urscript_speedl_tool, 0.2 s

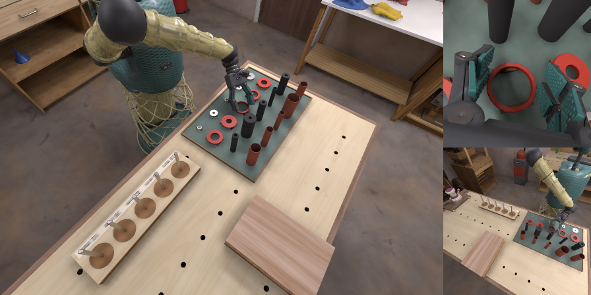R 129 749 677, 33 68 -65, -89 0 -46, 70. Base. Camera 1697, 3 86 51, 100 -4 0

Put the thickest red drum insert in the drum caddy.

speedl(in_tool([0.019, 0.001, -0.017, 0.00, 0.00, 0.00]), a=5)
rq_move(117)
set_base([0.000, 0.000, 0.00])
